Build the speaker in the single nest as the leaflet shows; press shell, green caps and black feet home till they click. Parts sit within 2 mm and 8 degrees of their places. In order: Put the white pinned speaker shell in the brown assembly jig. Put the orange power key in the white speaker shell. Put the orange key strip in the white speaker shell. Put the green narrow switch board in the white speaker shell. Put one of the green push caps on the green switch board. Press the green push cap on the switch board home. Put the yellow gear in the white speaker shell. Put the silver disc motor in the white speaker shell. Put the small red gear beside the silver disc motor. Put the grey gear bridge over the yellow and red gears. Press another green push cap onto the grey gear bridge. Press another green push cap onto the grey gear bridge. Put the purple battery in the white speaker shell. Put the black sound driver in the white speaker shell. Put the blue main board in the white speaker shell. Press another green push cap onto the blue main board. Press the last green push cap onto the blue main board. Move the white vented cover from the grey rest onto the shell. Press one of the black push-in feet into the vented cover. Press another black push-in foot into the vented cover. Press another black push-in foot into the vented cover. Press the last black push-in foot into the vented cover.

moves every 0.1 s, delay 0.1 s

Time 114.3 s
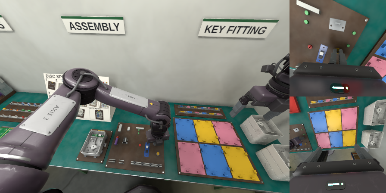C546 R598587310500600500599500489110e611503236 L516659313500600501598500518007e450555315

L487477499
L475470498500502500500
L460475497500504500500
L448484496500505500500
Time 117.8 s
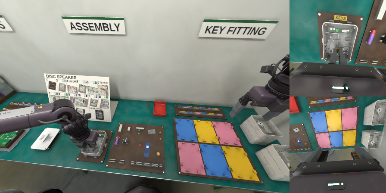C546 R598588310500600500599500489110e612503237 L429652308500600500600500491007e375552269

L500506499
L500506499
L499504499
hold
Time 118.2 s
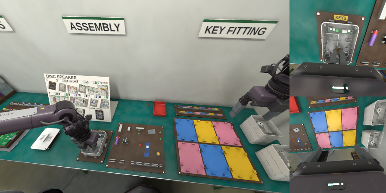C546 R598588310500600500599500489110e612503237 L429655308500600500600500491007e375553270

hold
L499500499500500500504
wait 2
L500499499
hold
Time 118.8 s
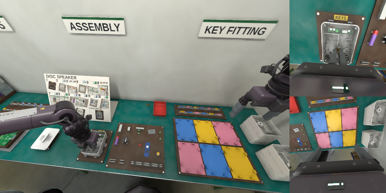C546 R598588310500600500599500489110e612503237 L429655308500600500600500491011e375553270

hold
hold
hold
L500496499
L500491499
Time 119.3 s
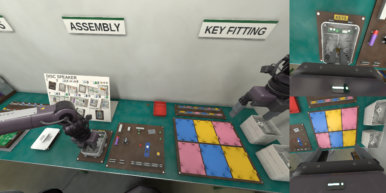C546 R598588310500600500599500489110e612503237 L429655308500600500600500491011e375553270

L499484499
L501481499501499500512
L512484498501497500500
L525490496500494500500
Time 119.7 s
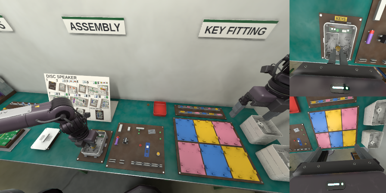C546 R598588310500600500599500489110e612503237 L429649308500600500600500491011e374552267

L540495496499490500500
L551499496499487500500
L558500495500485500500e539495556
L561499494500484500500e547496555
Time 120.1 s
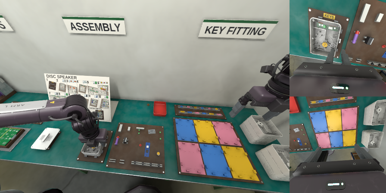C546 R598588310500600500599500489110e612503237 L446646306500600500600500505023e382550282

L562499493500484500500e554500551
L562499493500484500500e557505544
L563499494500483499500e562505537
L563500493500483499500e566496530
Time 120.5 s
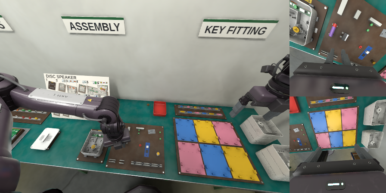C546 R598587310500600500599500489110e612503236 L476646304500600500595500532023e412550308

L562500494501484499500e565494523
L560500494501484500500
L555505494500486500500
L546512494500488499500
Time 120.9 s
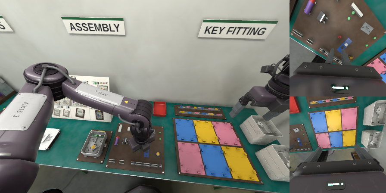C546 R598588310500600500599500489110e611503236 L500647302500600501586500552023e433550315

L534511496500491499500
L521508498500494499500
L509504499
hold
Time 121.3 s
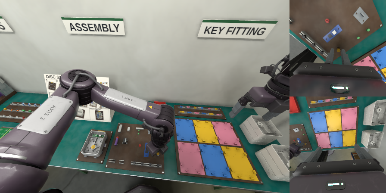C546 R598588310500600500599500489110e611503236 L516652300500600500577500563023e449556315

hold
hold
hold
hold
hold
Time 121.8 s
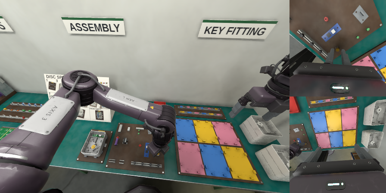C546 R598588310500600500599500489110e611503236 L517652300501600500577499564023e449556315

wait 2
L498506499
L499512499
L499512499
L499509499
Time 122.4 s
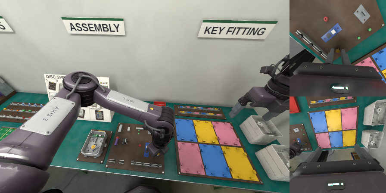C546 R598588310500600500599500489110e611503237 L516655300501600500577499564023e450558315

L499506499
L499503499
hold
hold
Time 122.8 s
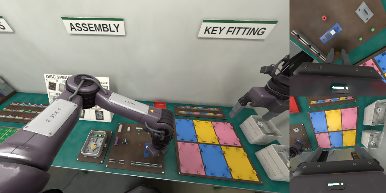C546 R598588310500600500599500489110e611503236 L516658300501600500577499564023e450560315

L499499499500499500485
hold
hold
hold
